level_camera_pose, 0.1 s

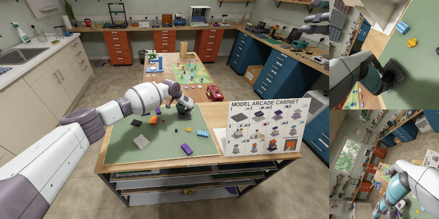R 382 52 408, -74 12 66, 65 38 66, 119, tips 21 -14 152, 30 130 154, 6 130 155. L 130 629 662, -6 91 40, -99 -11 9, 14, tips 22 -32 153, 23 -77 155, 9 -56 79. Camera 671, 0 69 73, 100 0 0
R596513352426512566565538566119t500500500i500500500m500500500 L532657416494591540401489509014t500500500i500500500m500500500

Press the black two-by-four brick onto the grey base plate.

L533659416485591540402480509000t505466489i506532486
